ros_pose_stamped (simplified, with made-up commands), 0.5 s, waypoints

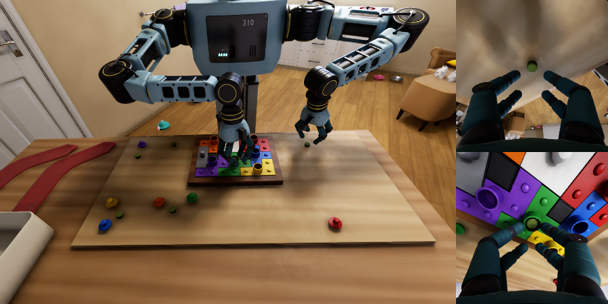R 420 -11 74, 12 8 -99, -53 85 0, 24, tips 19 -20 131, 19 20 132, -19 13 129, -19 -14 129. L 291 261 56, -18 16 -97, -69 -73 0, 35, tips 19 25 131, 19 -26 132, -19 -25 131, -19 25 131. Base. Camera 881 -23 522, -74 -3 -67, 0 100 -4
right_pose: {position: {x: 0.4196, y: -0.0110, z: 0.0740}, orientation: {x: -0.277, y: 0.958, z: 0.020, w: 0.067}}
right_gripper: {position: 0.0239}
right_thumb: {thumb_x: 0.0188, thumb_y: -0.0199, thumb_z: 0.1314}
right_index: {index_x: 0.0186, index_y: 0.0202, index_z: 0.1315}
right_middle: {middle_x: -0.0186, middle_y: 0.0131, middle_z: 0.1289}
right_ring: {ring_x: -0.0186, ring_y: -0.0142, ring_z: 0.1287}
left_pose: {position: {x: 0.2911, y: 0.2606, z: 0.0563}, orientation: {x: -0.923, y: 0.366, z: 0.113, w: 0.043}}
left_gripper: {position: 0.0345}
left_thumb: {thumb_x: 0.0186, thumb_y: 0.0252, thumb_z: 0.1309}
left_index: {index_x: 0.0186, index_y: -0.0255, index_z: 0.1316}
left_middle: {middle_x: -0.0186, middle_y: -0.0250, middle_z: 0.1309}
left_ring: {ring_x: -0.0186, ring_y: 0.0246, ring_z: 0.1308}
base: {forward: 0.0000, left: 0.0000, turn_left: 0.000}

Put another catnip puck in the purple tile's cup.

right_pose: {position: {x: 0.4895, y: -0.1492, z: 0.0904}, orientation: {x: -0.481, y: 0.876, z: 0.024, w: 0.040}}
right_gripper: {position: 0.0310}
right_thumb: {thumb_x: 0.0188, thumb_y: -0.0236, thumb_z: 0.1315}
right_index: {index_x: 0.0186, index_y: 0.0232, index_z: 0.1315}
right_middle: {middle_x: -0.0186, middle_y: 0.0235, middle_z: 0.1308}
right_ring: {ring_x: -0.0186, ring_y: -0.0222, ring_z: 0.1307}
left_pose: {position: {x: 0.2909, y: 0.2609, z: 0.0565}, orientation: {x: -0.923, y: 0.366, z: 0.113, w: 0.043}}
left_gripper: {position: 0.0343}
left_thumb: {thumb_x: 0.0186, thumb_y: 0.0255, thumb_z: 0.1309}
left_index: {index_x: 0.0186, index_y: -0.0261, index_z: 0.1315}
left_middle: {middle_x: -0.0186, middle_y: -0.0242, middle_z: 0.1305}
left_ring: {ring_x: -0.0186, ring_y: 0.0239, ring_z: 0.1310}
